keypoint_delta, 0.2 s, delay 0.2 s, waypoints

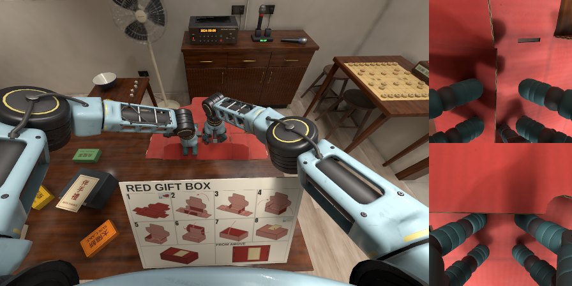R 0 586 474, 0 99 13, -100 0 -2, 24, tips 18 -20 131, 19 20 131, -19 19 131, -19 -19 131. L -97 567 437, 0 93 37, -2 -37 93, 26, tips 19 21 109, 19 -21 108, -19 -22 108, -19 21 109. Base. Head 0 53. Camera 607, 0 79 61, 100 0 0

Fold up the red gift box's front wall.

R499517500505500500495501499t501498501i500503502m500500500r500500500 L500504505498499505499503497t500502501i500497502m500503500r500502501 B500500500 E500500
